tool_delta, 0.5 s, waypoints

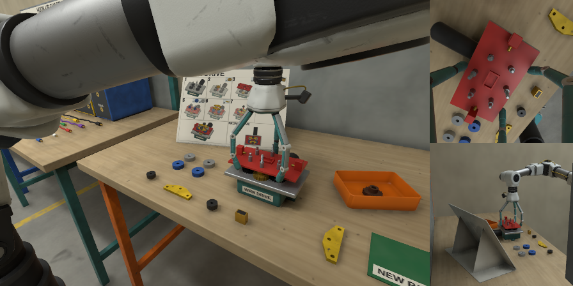R 107 296 489, 0 100 0, -58 0 -82, 121, tips 0 -78 199, 52 33 200, -52 33 200. Base. Camera 1205, -2 42 90, 100 5 0

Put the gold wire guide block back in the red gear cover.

R500501477500500500526t500495500i515506500m485506499 B500500500
